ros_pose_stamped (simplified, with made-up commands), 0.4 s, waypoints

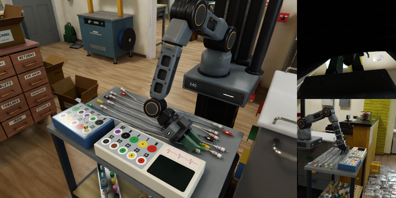R 498 113 872, 0 89 -46, -100 1 0, 21. Base. Camera 1004 282 1372, -69 -50 -53, -59 81 1
pose: {position: {x: 0.4978, y: 0.1129, z: 0.8717}, orientation: {x: -0.602, y: 0.607, z: 0.366, w: 0.366}}
gripper: {position: 0.0212}
base: {forward: 0.0000, left: 0.0000, turn_left: 0.000}

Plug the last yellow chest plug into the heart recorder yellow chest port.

pose: {position: {x: 0.5095, y: 0.1140, z: 0.8717}, orientation: {x: -0.604, y: 0.610, z: 0.362, w: 0.363}}
